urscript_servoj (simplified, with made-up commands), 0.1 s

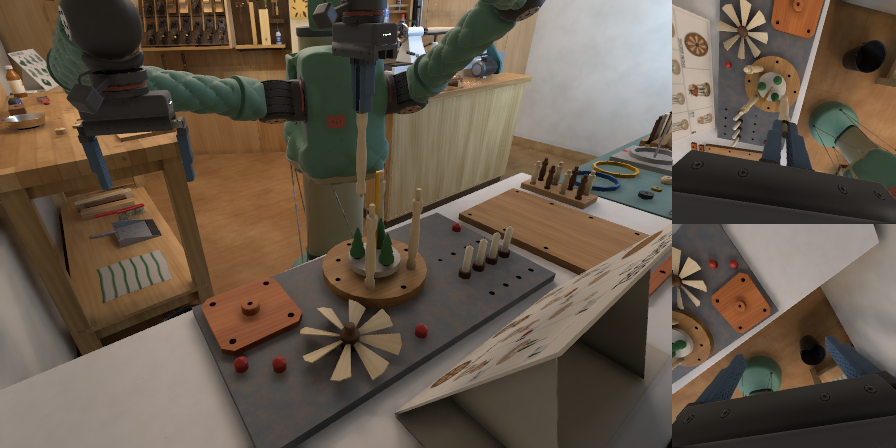R joints 117 57 -100 85 -77 104 -152, 816 -490 1071, 0 0 -100, 0 -100 0, 110. L joints 125 10 -102 77 124 -93 -5, 775 -138 1149, 0 0 -100, -93 -36 0, 9. Torso joints 471. Camera 1395 -320 1287, -85 18 -50, 22 98 -2
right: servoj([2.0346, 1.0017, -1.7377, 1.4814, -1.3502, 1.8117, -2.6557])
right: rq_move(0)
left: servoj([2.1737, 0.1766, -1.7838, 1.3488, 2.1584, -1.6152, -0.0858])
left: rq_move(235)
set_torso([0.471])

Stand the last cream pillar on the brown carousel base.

left: servoj([2.1232, 0.1353, -1.8085, 1.3566, 2.1257, -1.5457, -0.0586])
left: rq_move(255)
